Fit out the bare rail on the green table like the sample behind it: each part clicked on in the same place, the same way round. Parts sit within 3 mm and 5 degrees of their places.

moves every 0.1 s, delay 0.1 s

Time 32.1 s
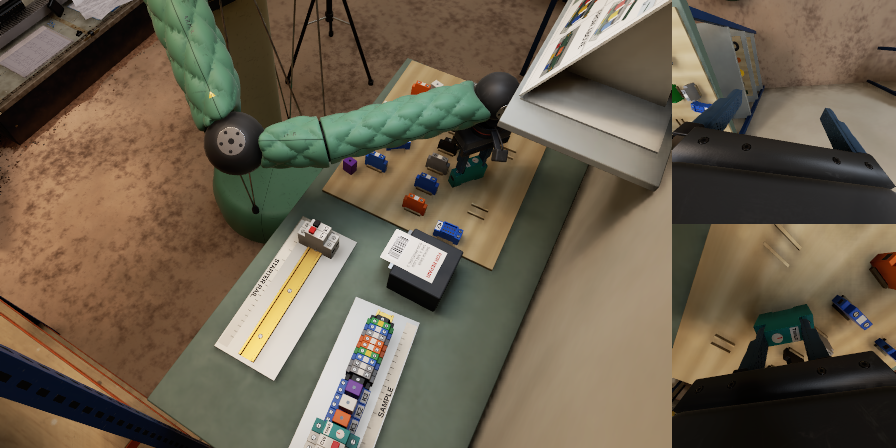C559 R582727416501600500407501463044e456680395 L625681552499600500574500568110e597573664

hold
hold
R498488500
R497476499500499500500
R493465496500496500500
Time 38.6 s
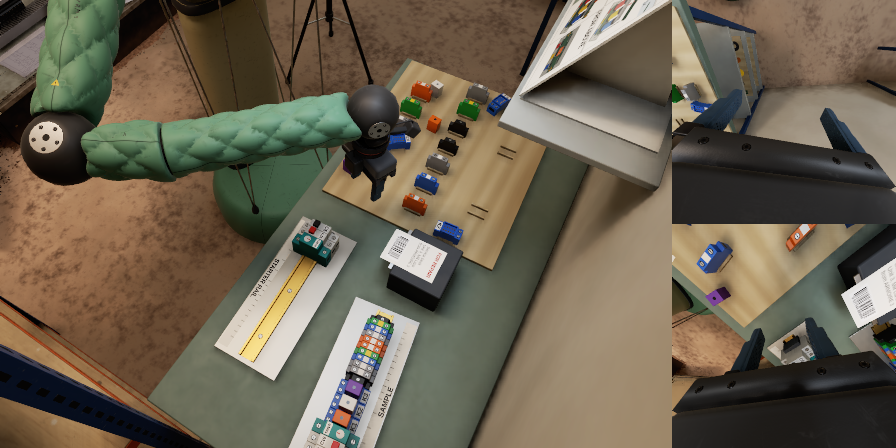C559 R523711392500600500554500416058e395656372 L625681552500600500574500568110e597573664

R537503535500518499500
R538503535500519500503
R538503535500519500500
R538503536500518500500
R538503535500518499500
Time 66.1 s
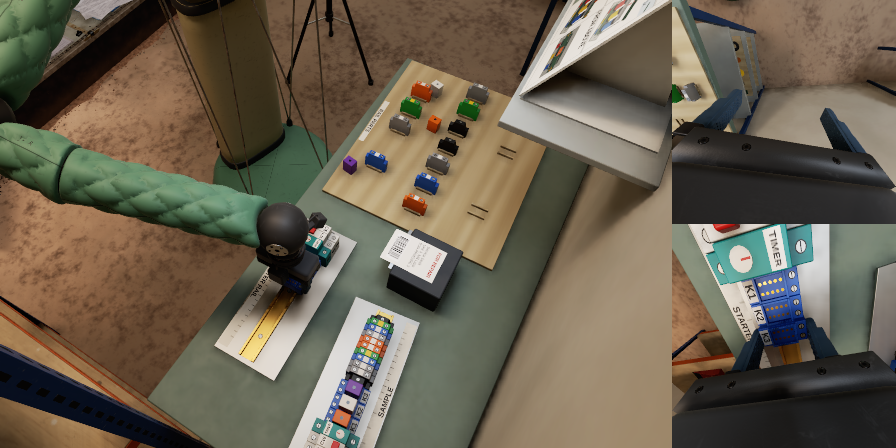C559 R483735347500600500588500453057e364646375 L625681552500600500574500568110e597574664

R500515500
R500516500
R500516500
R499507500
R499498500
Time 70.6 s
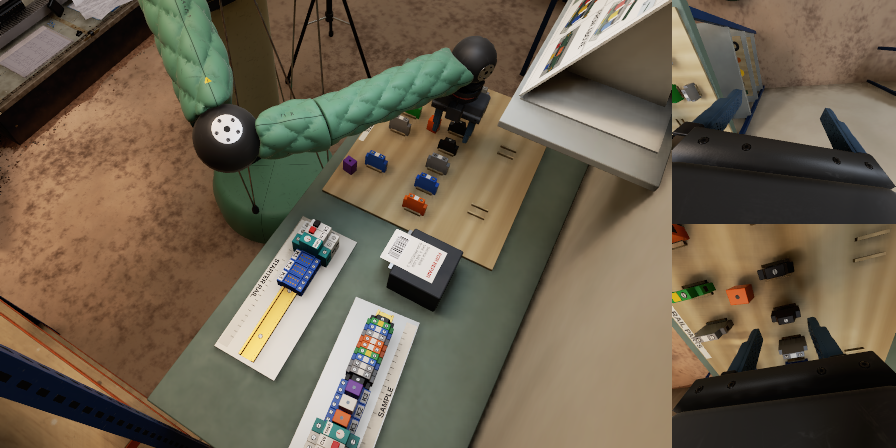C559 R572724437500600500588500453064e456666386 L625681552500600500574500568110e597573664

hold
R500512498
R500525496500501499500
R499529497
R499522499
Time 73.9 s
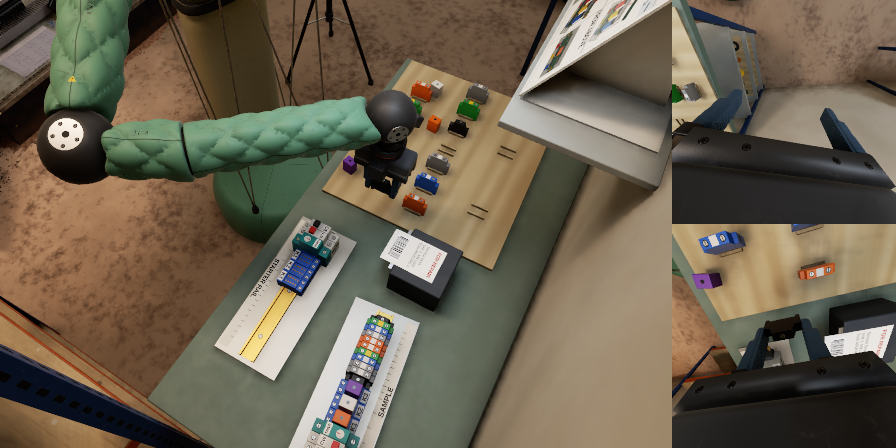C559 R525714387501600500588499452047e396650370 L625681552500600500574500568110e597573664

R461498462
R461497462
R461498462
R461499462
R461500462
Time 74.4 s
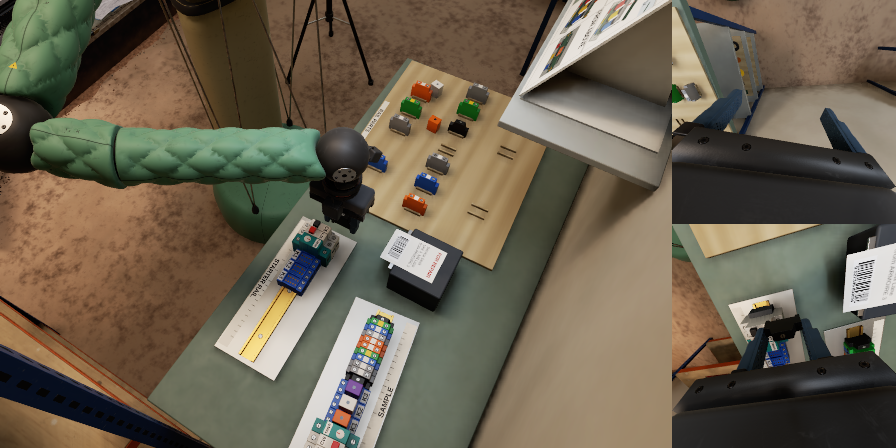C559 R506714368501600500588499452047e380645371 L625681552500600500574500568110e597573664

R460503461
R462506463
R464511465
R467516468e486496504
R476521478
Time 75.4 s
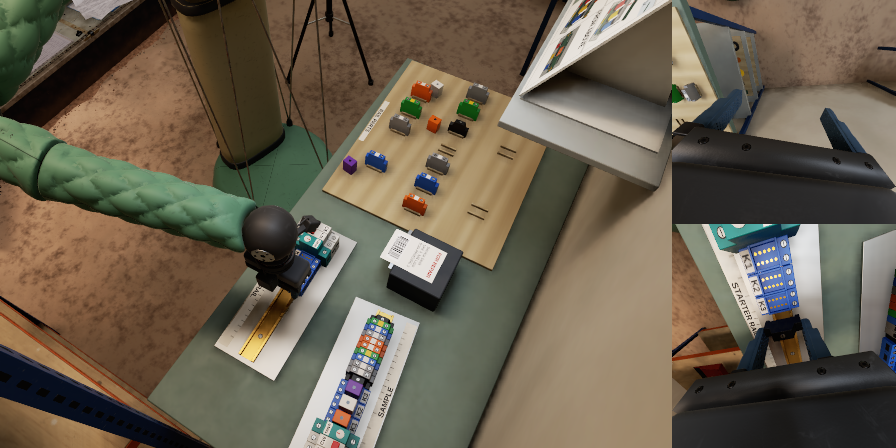C559 R480726341500600500588499452047e361641375 L625681552500600500574500568110e597574664

hold
hold
R499507502
R499516504
R499518504
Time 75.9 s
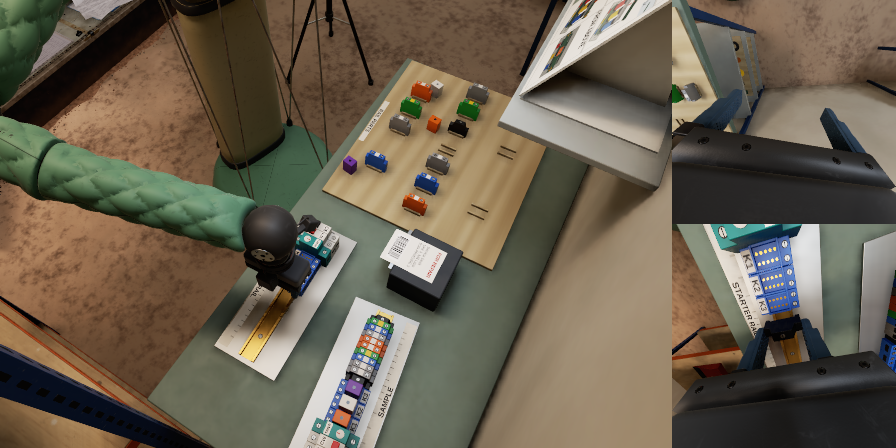C559 R480728341500600500588500453047e361642375 L625681552500600500574500568110e597574664

R500515502
R499512501
R499511501
R499512501
R499513501
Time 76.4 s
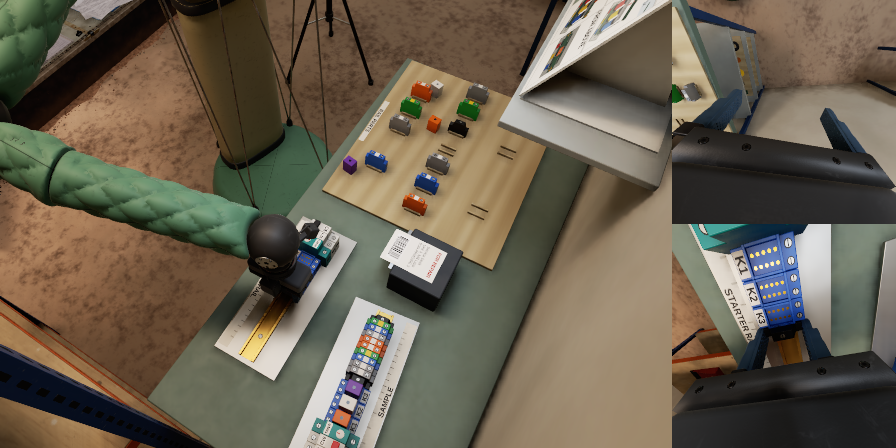C559 R480735342500600500588499453047e362644376 L625681552500600500574500568110e597574664

R499516501
R499517501
R499508501
R499498501
R499496501
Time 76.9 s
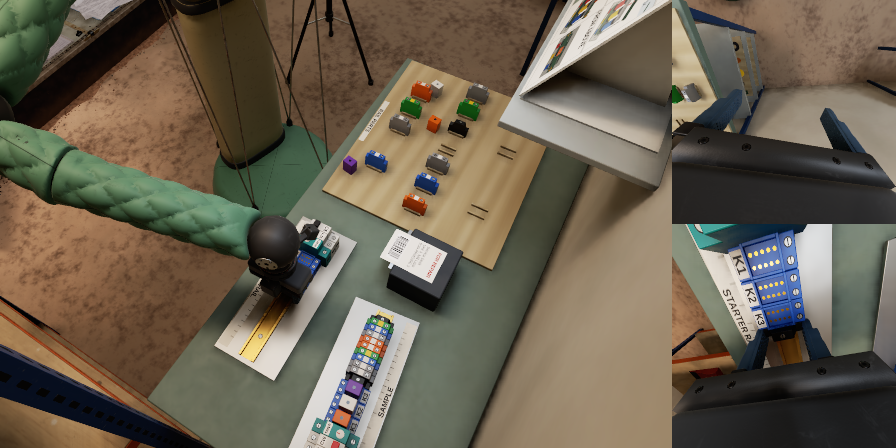C559 R480735342500600500588500453047e363645376 L625681552499600500574500568110e598576664

R499495501
hold
hold
R499495501500500500510
R499495501500500500507
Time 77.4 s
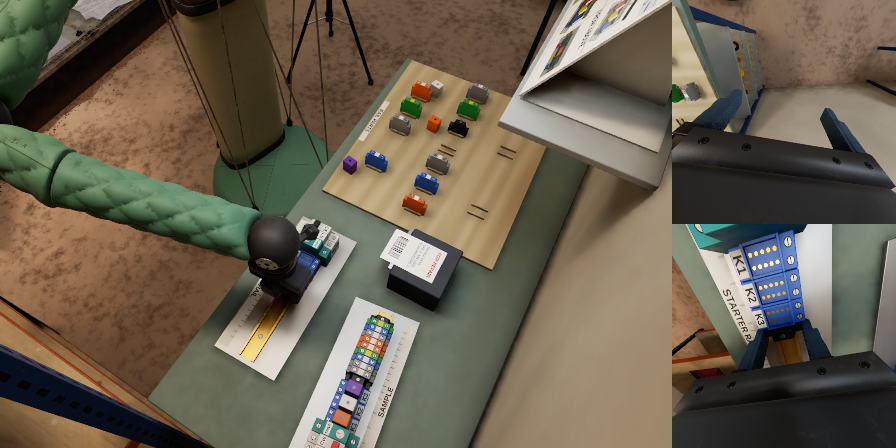C559 R480735342500600500588500453047e363645376 L625681552500600500574500568110e597573664

hold
hold
R499497501
R500484501
R501468501
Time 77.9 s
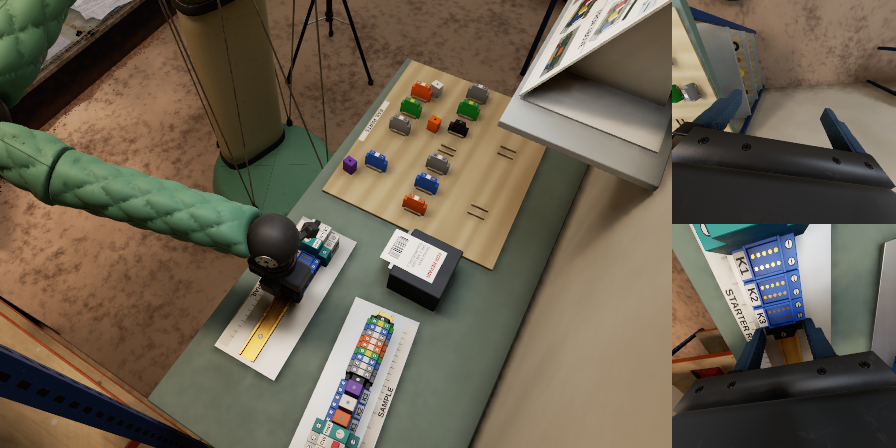C559 R480734342500600500588500453054e362644376 L625681552500600500574500568110e597573664

R505456505
R511453513500500500503
R522466523e518494492
R533483532
R540494537
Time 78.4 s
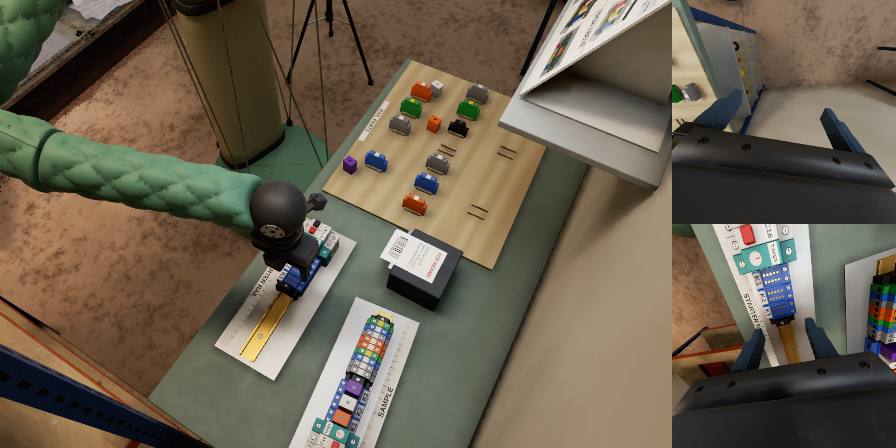C559 R485715347500600499588499453057e363639374 L625681552500600500574500568110e597573664

R540501537
R540502538500501500500
R539501538500501500504
R538501538
R540501539500500499505
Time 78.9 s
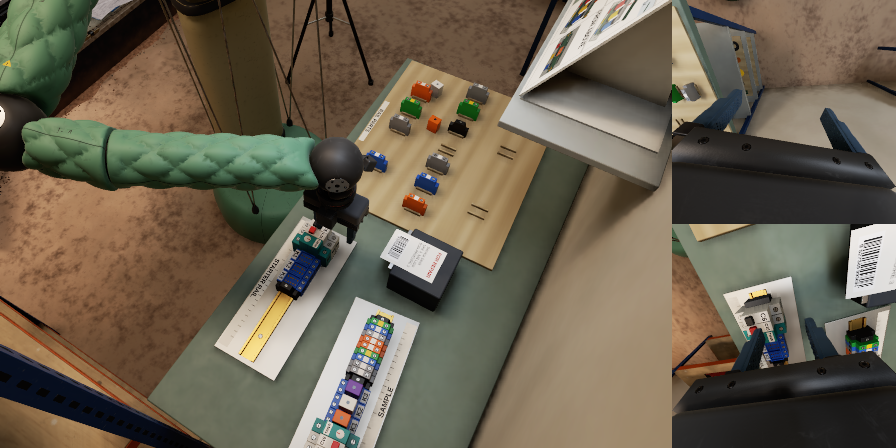C559 R507714367500600499588500452057e381645371 L626681552499600500574500568110e597574664

R540501538
R540501538
R540501537e549512501
R540501538501500500503e550512503
R539501538e551512505
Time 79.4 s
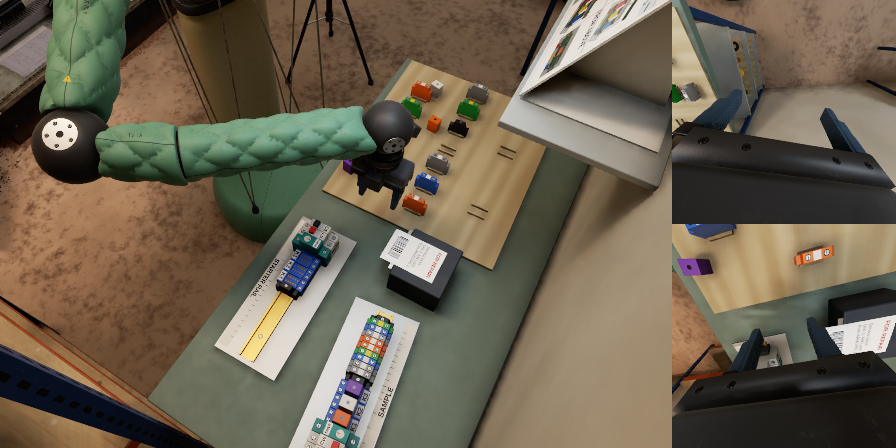C559 R532716390500600499588500452065e409654371 L625681552500600500574500568110e597573664

R538502538
R540501539
R539501538500501499503
R539501538
R536503534
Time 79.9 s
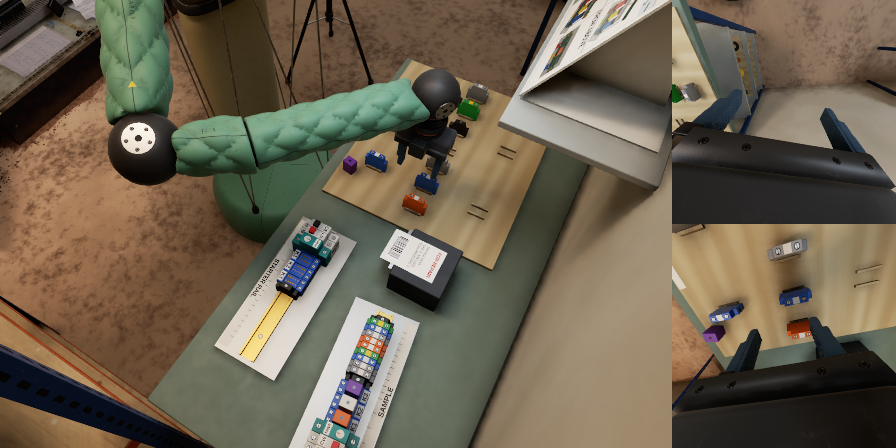C559 R552717409500600500587500451068e429658374 L625681552500600500574500568110e597573664

R528508527
R518512518
R508508510
hold
hold
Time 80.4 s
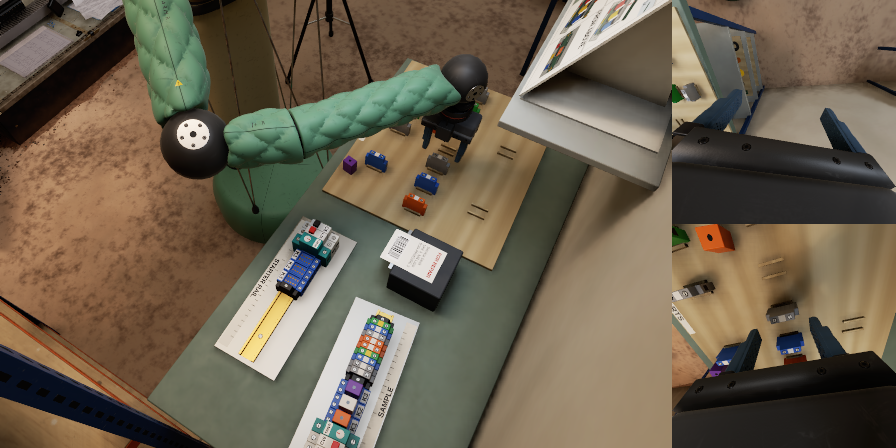C559 R565721422500600500587500451068e445663380 L626681552499600500574500568110e597573664

hold
R499508500
R499518500
R498524500
R498523500499499500500
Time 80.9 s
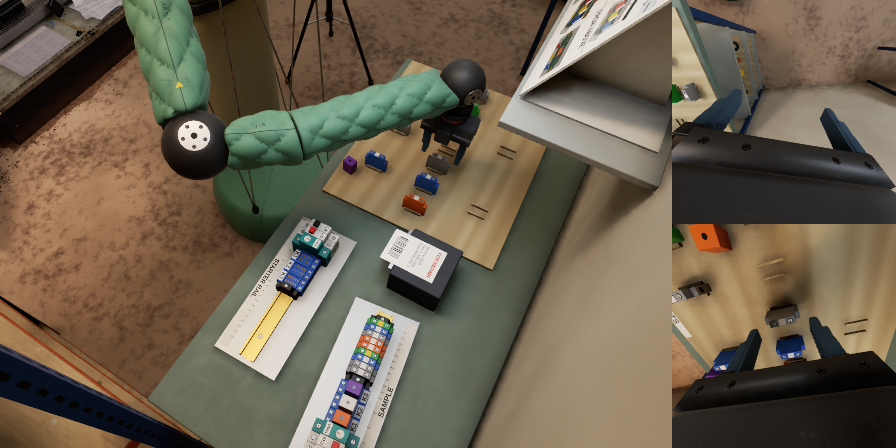C559 R565725422500600500587500451068e445664381 L625681552500600500574500568110e597573664

R498519499
R498514500
R498507500
R498501500500500500500
hold
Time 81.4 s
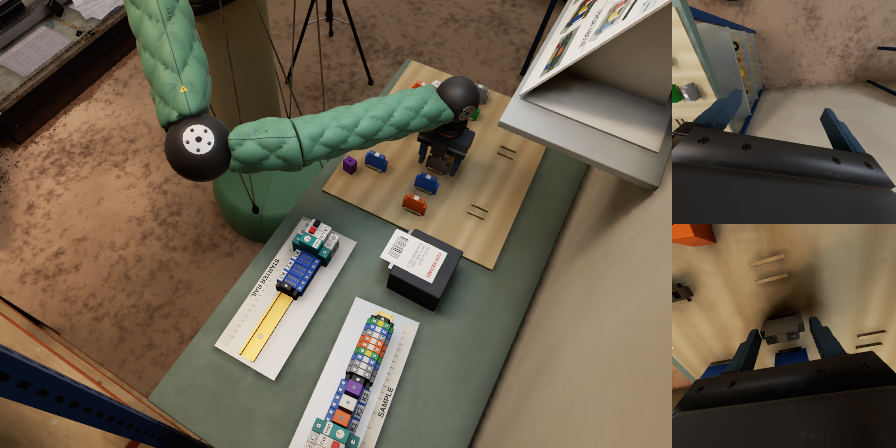C559 R565735421500600499588500452068e444668383 L625681552500600500574500568110e597573664

R499498501500500500477
hold
R499499500
hold
hold
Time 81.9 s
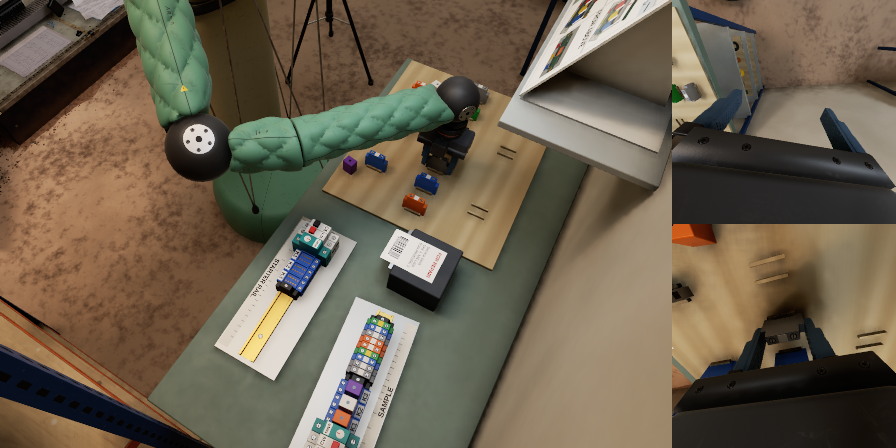C559 R565735421500600499588500452053e445668383 L625681552500600500574500568110e597573664

hold
R498488500
R497477499
R492467494
R484464487
R475467478
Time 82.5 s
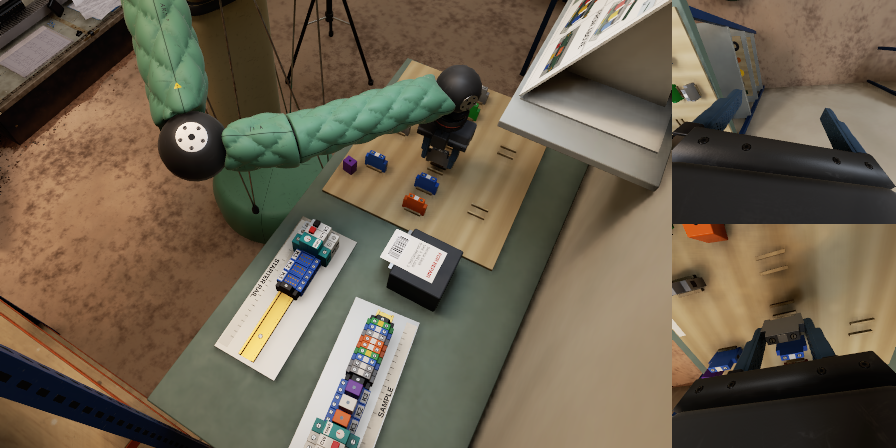C559 R563725419500600499588499452053e443664380 L626681552499600500574500568110e597573664

R467474470
R462483466
R461487464
R461492464
R461495464
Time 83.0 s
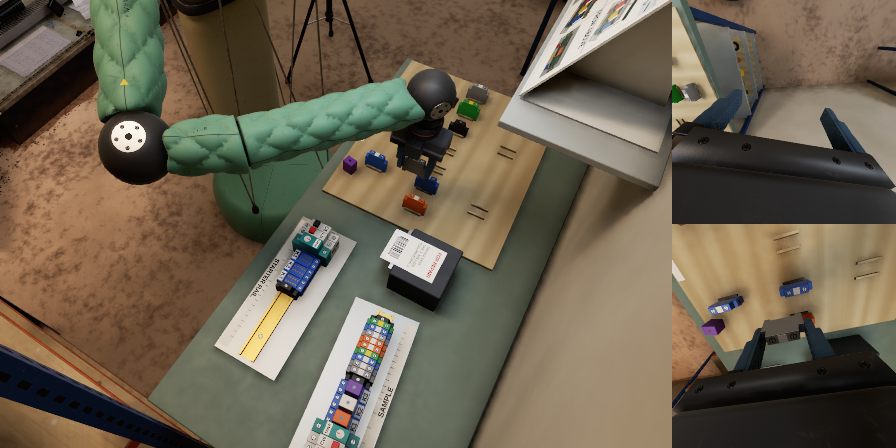C559 R543714401500600499588499452053e420655372 L625681552500600500574500568110e597573664

R460497464
R460497464
R460497464
R460497464
R460497463
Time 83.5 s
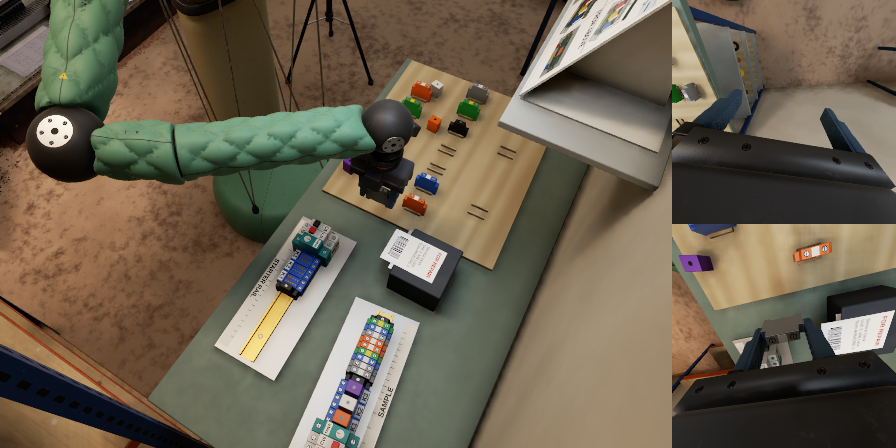C559 R525713383500600499588500452053e401650370 L625681552500600500574500568110e597573664

R460498464
R461498465
R461498464
R460498463500499500500
R459499463
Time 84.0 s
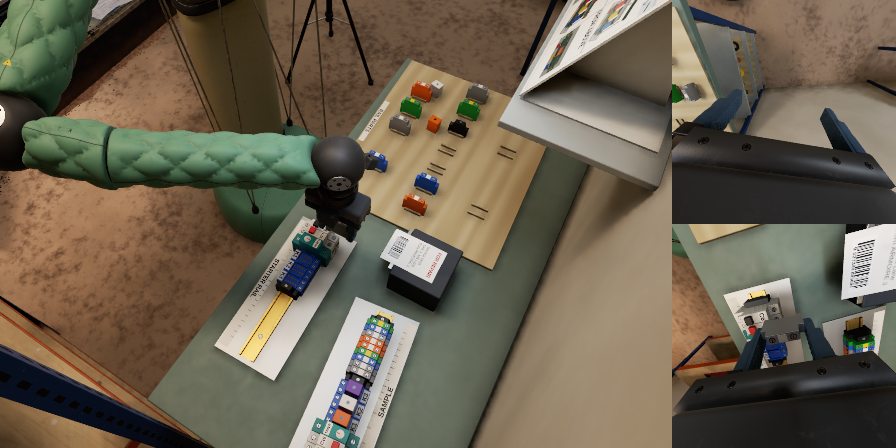C559 R504713363500600500588500452053e380644370 L625681552500600500574500568110e597573664

R460501464
R460504464
R462507466
R465511468
R474516476
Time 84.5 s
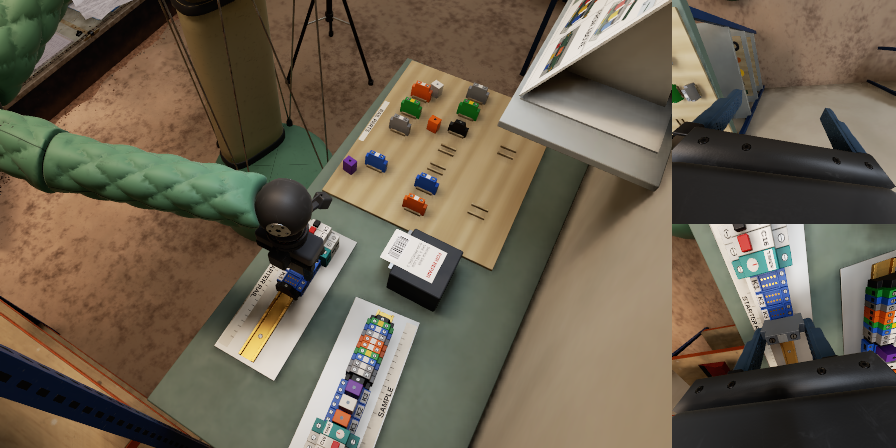C559 R484715344500600500588500453053e364639374 L625681552500600500574500568110e597573664

R483518485
R492512494
hold
hold
R499498501
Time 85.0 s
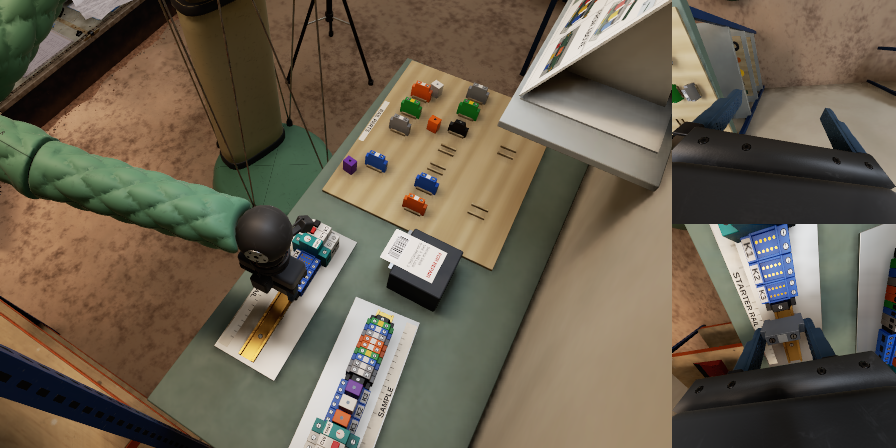C559 R478722338500600500588500453053e360640375 L625681552500600500574500568110e597574664

R499500501
R499510502
R500521502
R500524502
R500521501e511507498
R499516501
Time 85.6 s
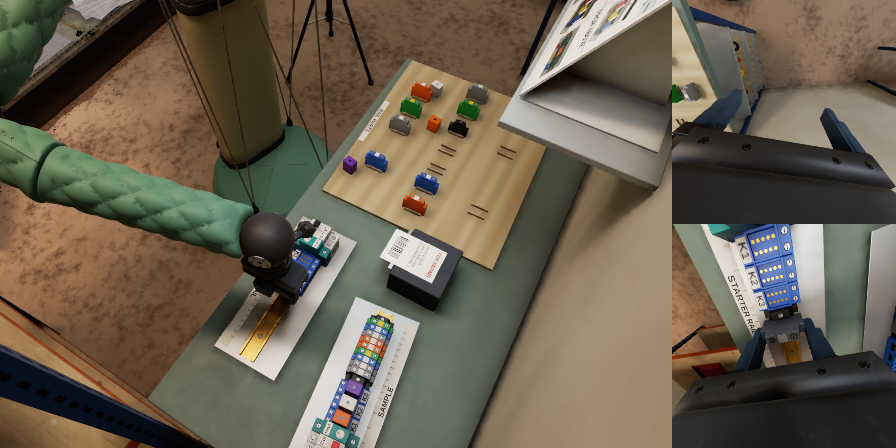C559 R478729339500600500588500453053e361642376 L625681552500600500574500568110e597574664

R500511501
R499511502
R499513501
R499516501
R499517500
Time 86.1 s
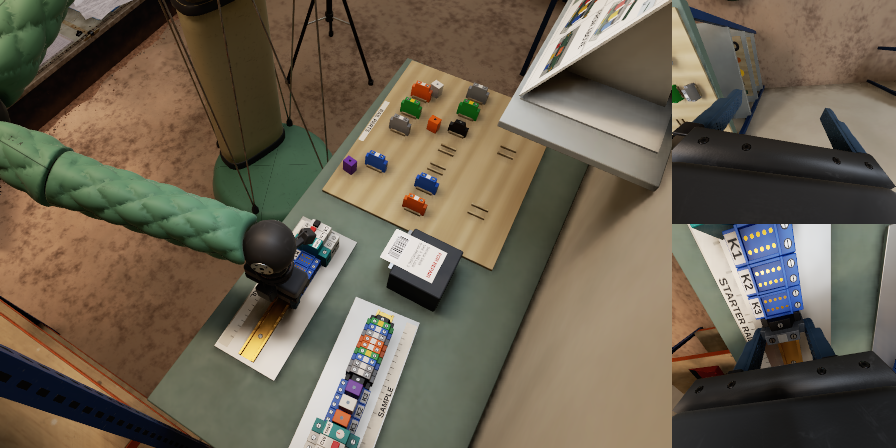C559 R478734339500600499588500453053e362644375 L625681552500600500574500568110e597573664

R499508501
R498498501
R499496501
hold
R499496501
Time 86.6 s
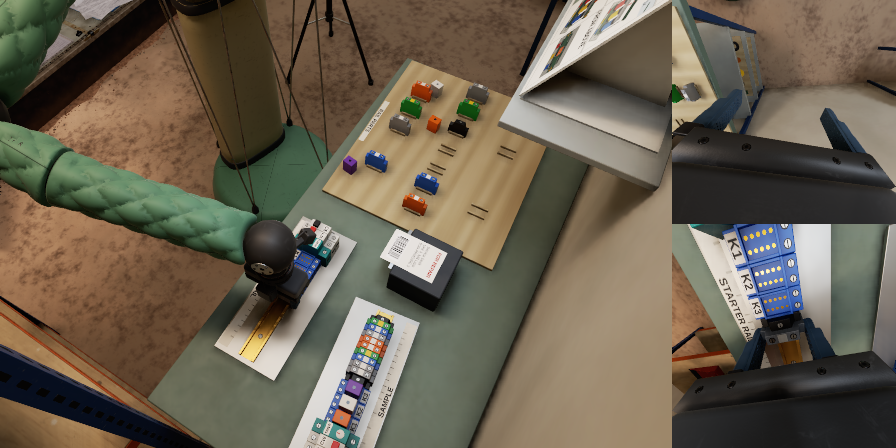C559 R478734339500600500588500453053e362644376 L626682551499600500574500568110e598575664

hold
R499496501500501500510
R499496501500500500507
R499497501500500500500
hold
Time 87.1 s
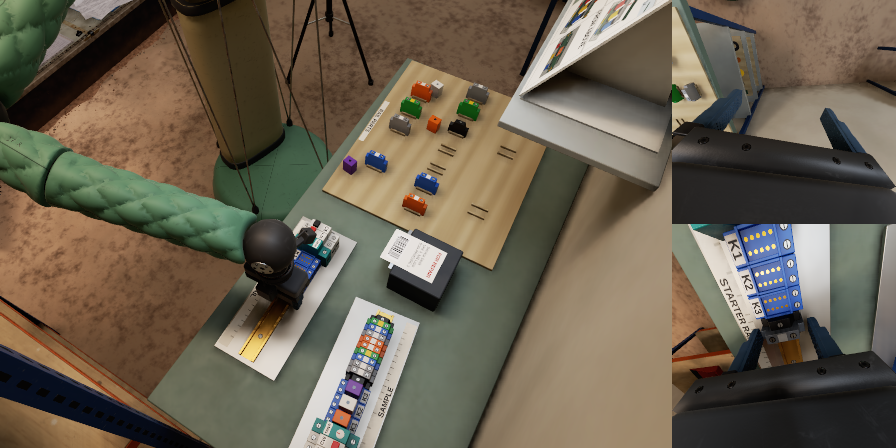C559 R478734339500600499588500452063e362643376 L625681552500600500574500568110e597573664

R499497500
R499483501
R501468503
R505458511
R511457520
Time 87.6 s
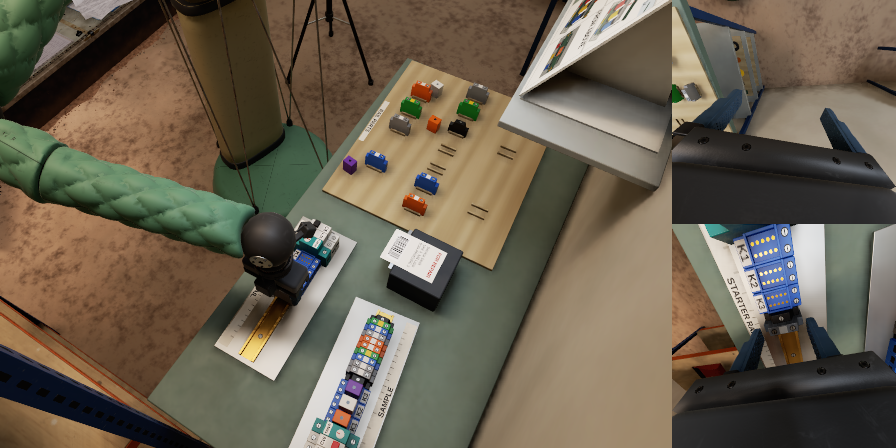C559 R479725340500600499588500452060e360640375 L625681552500600500574500568110e597573664

R519471533
R525489544501500500503
R527499547
R528501548e526511494
R528501549e528511494
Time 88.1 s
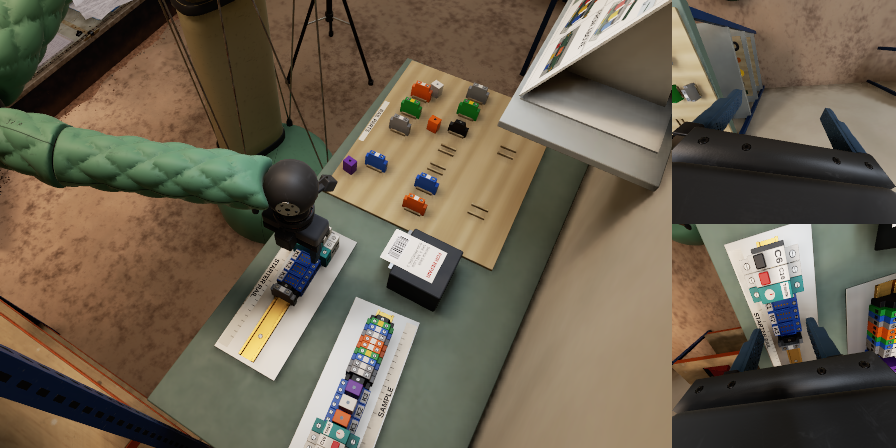C559 R489715358500600500588500452063e365641374 L625681552500600500574500568110e597574664

R526500547
R527500549
R527500549500501500500
R527500549
R527501548500500500503
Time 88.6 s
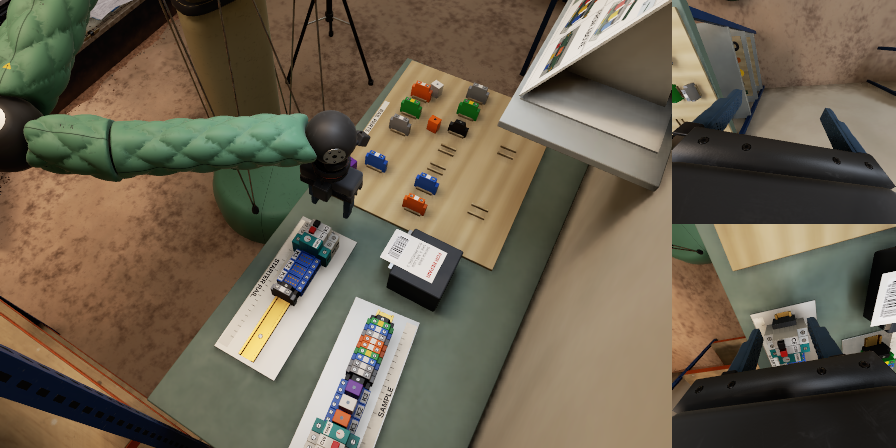C559 R506716387500600500587500451063e383649371 L625681552500600500574500568110e597573664

R527501547
R528500549
R527500548
R527500549e545515503
R526500548e545514504
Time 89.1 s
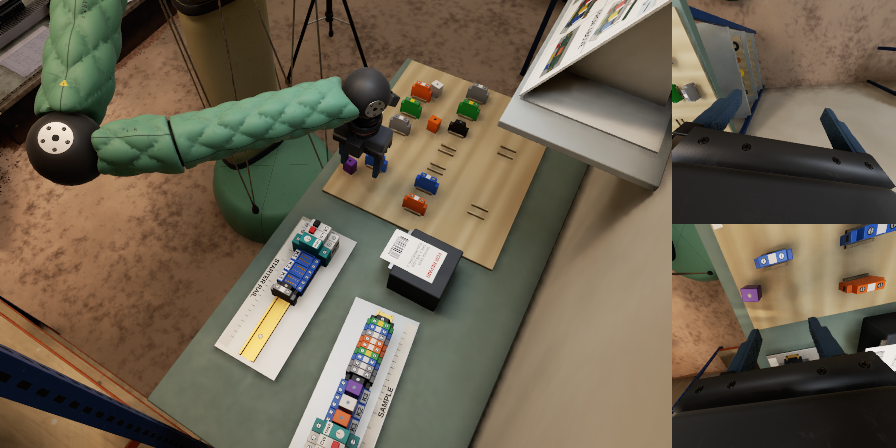C559 R520717410500600499588500452066e399656372 L625681552499600500574500568110e597574664

R527500547
R527501547
R526500547500501499503
R525500546
R524502544
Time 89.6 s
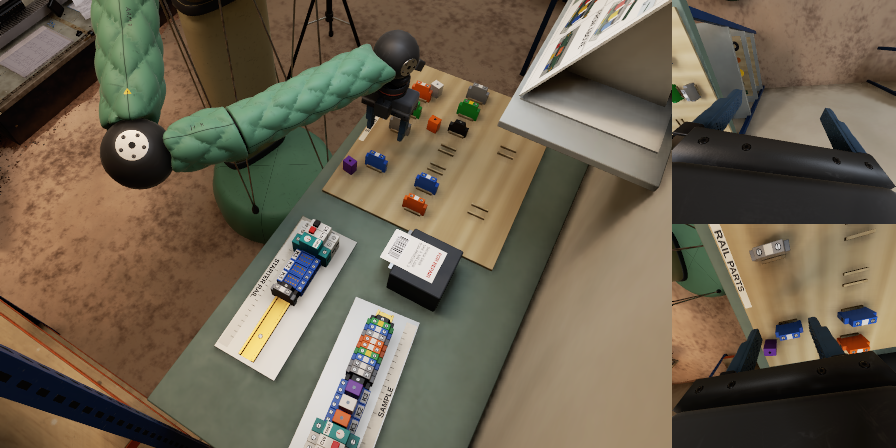C559 R535718435500600499587500451068e423664376 L626681552499600500574500568110e597574664

R519507535
R513511525
R505508512
R501503504
hold
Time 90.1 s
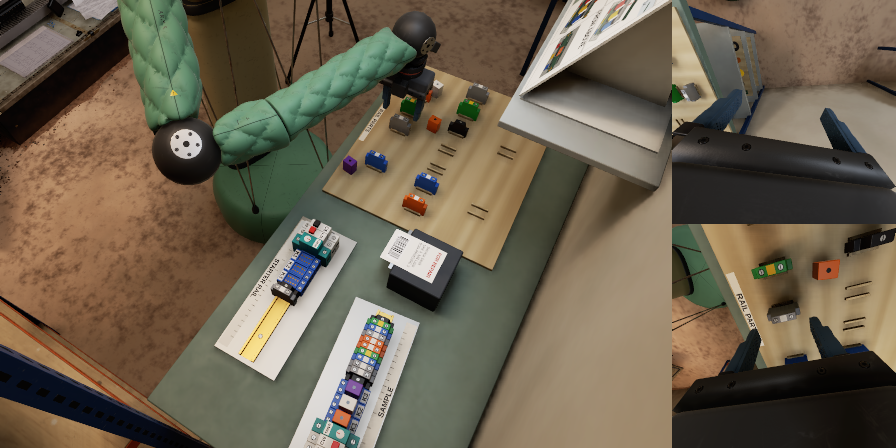C559 R544722452500600499587500451069e439671382 L626681552499600500574500568110e597574664

hold
hold
hold
R499508500
R498517499
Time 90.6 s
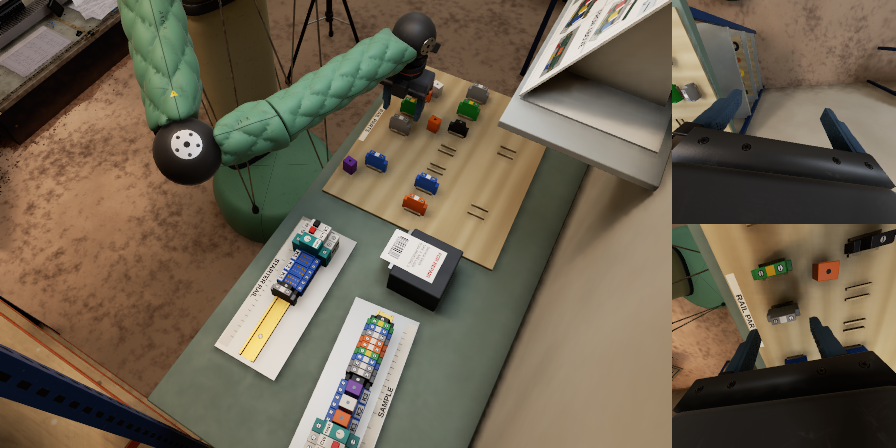C559 R544722452500600499587499451069e439671383 L625681552500600500574500568110e597574664

R498522499
R498522499500499500500
R499520500
R499514500
R499506501
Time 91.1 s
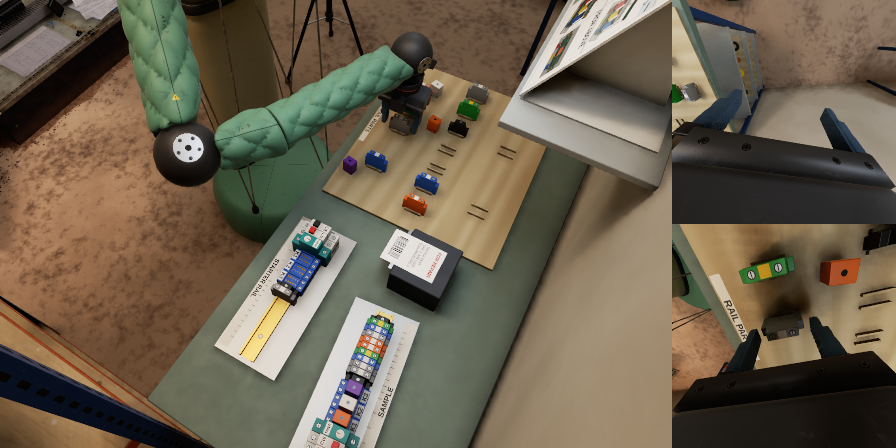C559 R544734451500600500588500452069e437675384 L625681552500600500574500568110e597574664

hold
R498499500
R498499500501500500476
hold
R499498500500500500500
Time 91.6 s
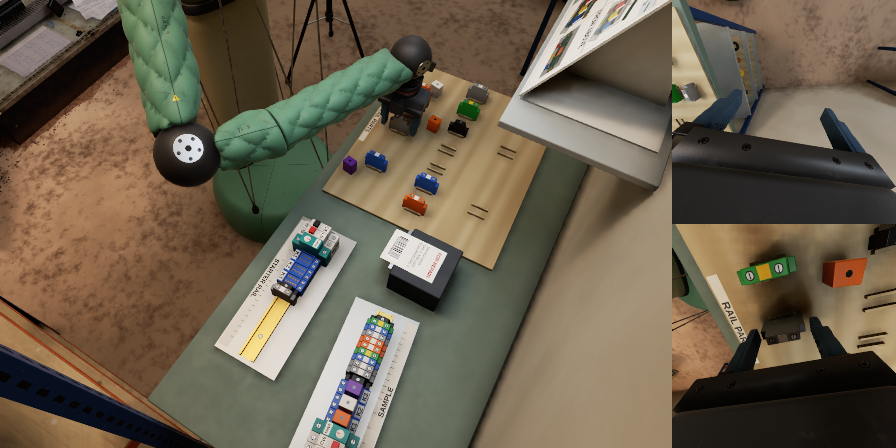C559 R544735452500600500588500452058e437676385 L625681552500600500574500568110e597574664

hold
hold
hold
R499488500500500500490
R498477498
R492471488
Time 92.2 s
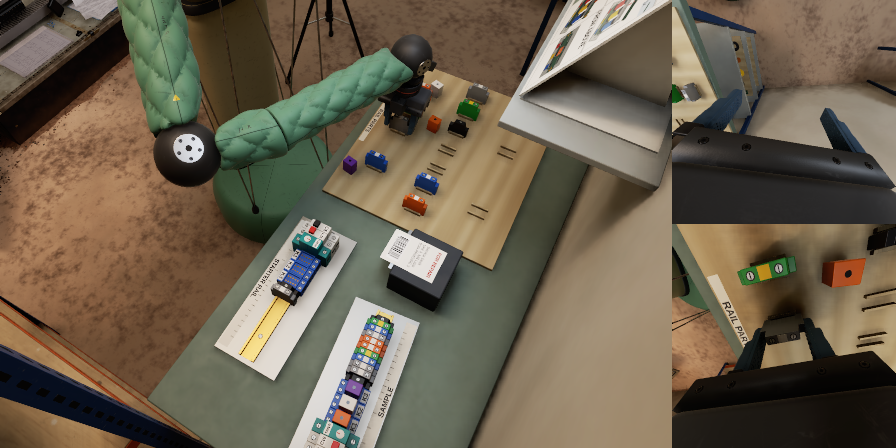C559 R544732452500600500588500452053e437674384 L625681552499600500574500568110e597574664

R484471476
R477475465
R473481458
R472487456
R472490456
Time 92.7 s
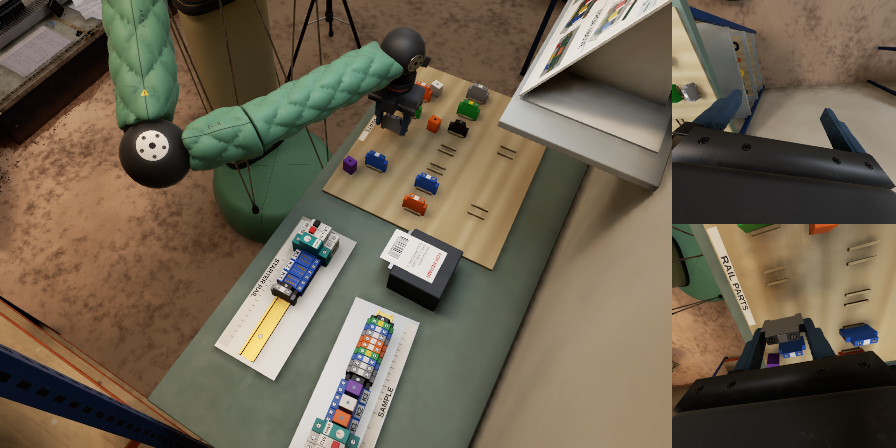C559 R535720435500600500588500452053e420664375 L625681552500600500574500568110e597573664

R472492455
R472492455
R472492454
R472493454
R472494455
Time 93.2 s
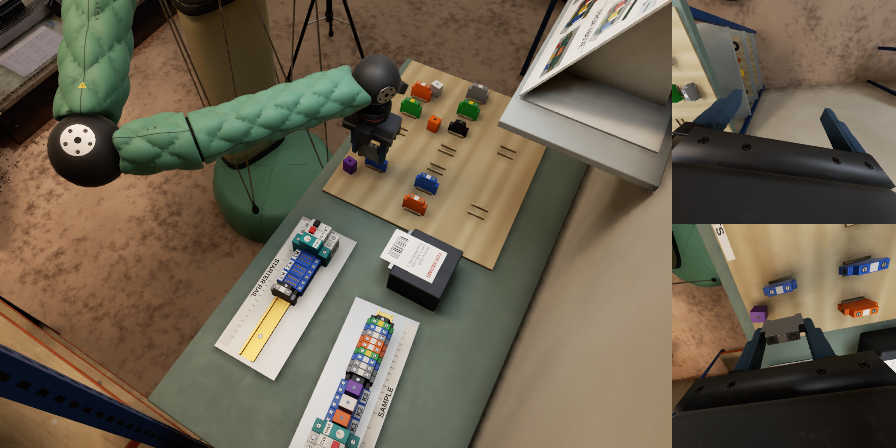C559 R522716413500600500588500452053e402656372 L625681552500600500574500568110e597573664

R471494455
R472493455
R472493454
R471494453
R471494455
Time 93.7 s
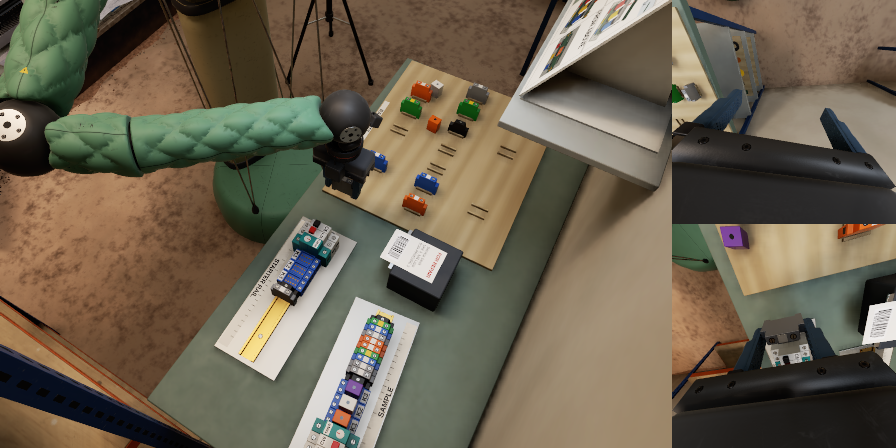C559 R506713385500600500588500452053e379646371 L625681552500600500574500568110e597573664

R472494455
R472493454
R472495455
R471496455499499500500
R472499456e486490502
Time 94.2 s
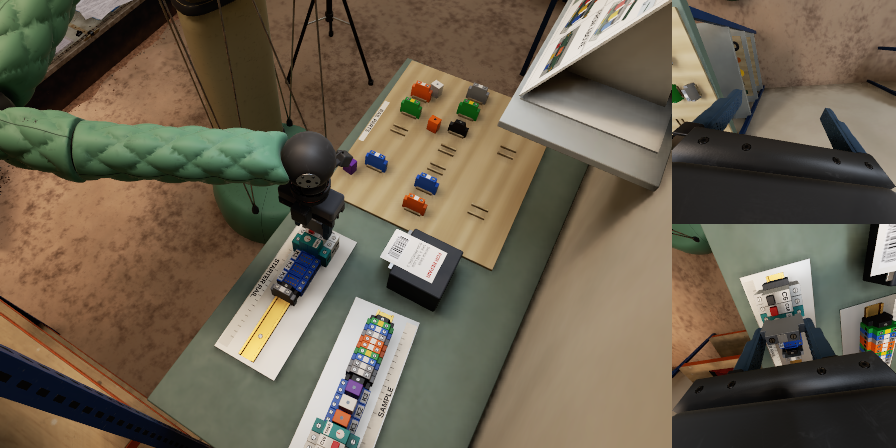C559 R493711363500600500588500452053e367640373 L625681552500600500574500568110e597573664

R471501454
R473507456
R475513461
R482519472
R490521485
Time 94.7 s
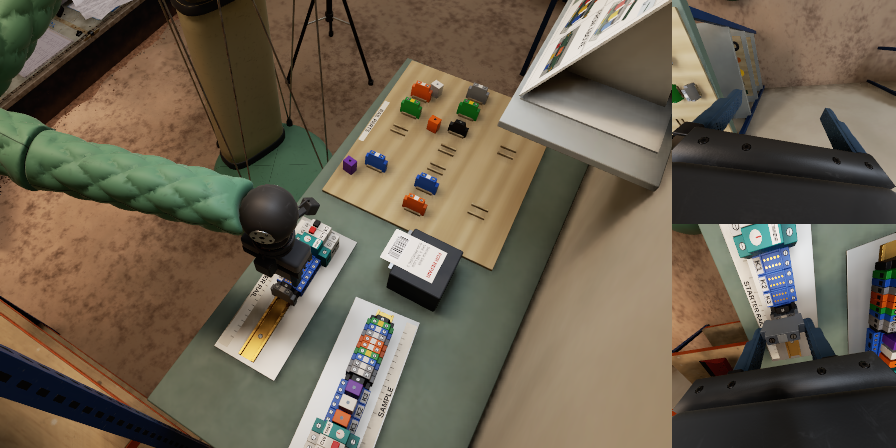C559 R479714340500600500588500453053e359637375 L625681552500600500574500568110e597574664

R495514495
R498504499
hold
hold
R500512502
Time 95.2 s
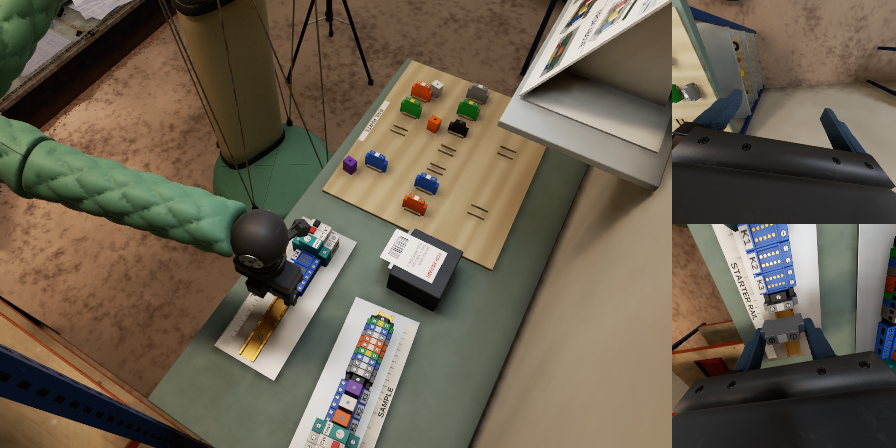C559 R476720335500600500588500452053e359638375 L625681552500600500574500568110e597573664

R501525503501500499500
R501530503
R500524502
R499517501
R499512501
